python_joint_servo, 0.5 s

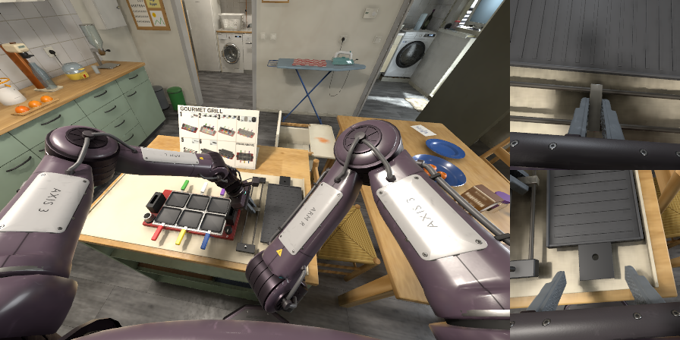R joints 96 -5 -130 129 -79 -40 55, 315 -71 57, 50 -6 -86, -11 -99 0, 80. L joints 93 24 -127 83 -30 21 -120, 514 34 34, -5 -45 -89, -99 11 0, 15. Torso joints 813. Base. Head 3 46. Camera 137 5 664, 69 4 -72, 5 -100 0
right.servo_j([1.675, -0.093, -2.275, 2.251, -1.380, -0.695, 0.963])
right.gripper.move(0.080)
left.servo_j([1.619, 0.418, -2.225, 1.455, -0.532, 0.369, -2.096])
left.gripper.move(0.015)
torso.move(0.813)
base.move(0.000, 0.000, 0.000)
head.move(0.052, 0.804)

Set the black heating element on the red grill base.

right.servo_j([1.675, -0.094, -2.274, 2.251, -1.382, -0.695, 0.965])
left.servo_j([1.744, 0.556, -2.172, 1.603, -0.617, 0.334, -1.967])
left.gripper.move(0.000)
head.move(0.053, 0.804)
